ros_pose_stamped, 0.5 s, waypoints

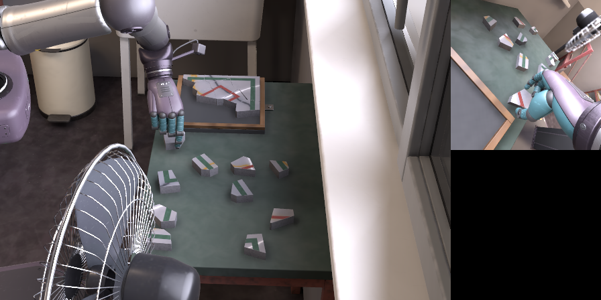R 465 18 25, 0 -2 -100, 5 -100 2, 33, tips 15 13 124, 15 80 126, 7 43 74, -10 40 66, -22 39 60. Base. Camera 235 -1382 1052, 20 77 -60, 97 -24 1
pose: {position: {x: 0.4655, y: 0.0179, z: 0.0252}, orientation: {x: 1.000, y: 0.024, z: -0.001, w: 0.011}}
gripper: {position: 0.0334}
thumb: {thumb_x: 0.0152, thumb_y: 0.0132, thumb_z: 0.1244}
index: {index_x: 0.0154, index_y: 0.0798, index_z: 0.1256}
middle: {middle_x: 0.0066, middle_y: 0.0433, middle_z: 0.0741}
ring: {ring_x: -0.0098, ring_y: 0.0402, ring_z: 0.0661}
little: {little_x: -0.0215, little_y: 0.0388, little_z: 0.0597}
base: {forward: 0.0000, left: 0.0000, turn_left: 0.000}

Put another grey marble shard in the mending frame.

pose: {position: {x: 0.4652, y: 0.0177, z: 0.0230}, orientation: {x: 1.000, y: 0.024, z: -0.001, w: 0.011}}
gripper: {position: 0.0221}
thumb: {thumb_x: 0.0152, thumb_y: 0.0201, thumb_z: 0.1244}
index: {index_x: 0.0154, index_y: 0.0738, index_z: 0.1256}
middle: {middle_x: 0.0066, middle_y: 0.0434, middle_z: 0.0745}
ring: {ring_x: -0.0099, ring_y: 0.0401, ring_z: 0.0666}
little: {little_x: -0.0214, little_y: 0.0388, little_z: 0.0601}
base: {forward: -0.0001, left: 0.0000, turn_left: 0.000}
